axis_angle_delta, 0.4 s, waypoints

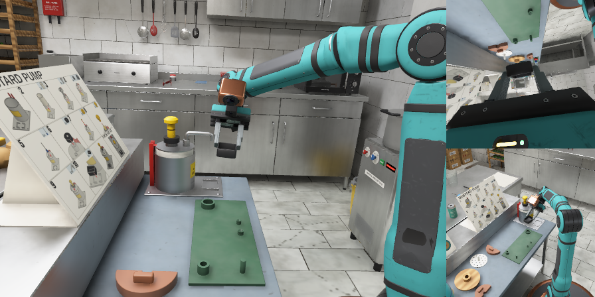R 337 -398 225, 37 73 -57, -91 42 -6, 49. Camera 666 336 469, -38 -87 -31, -92 38 5

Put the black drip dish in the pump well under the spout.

position: -8.3 -11.9 -11.0; rotation: -0.44 0.69 -0.57 6.5; gripper: 4.4
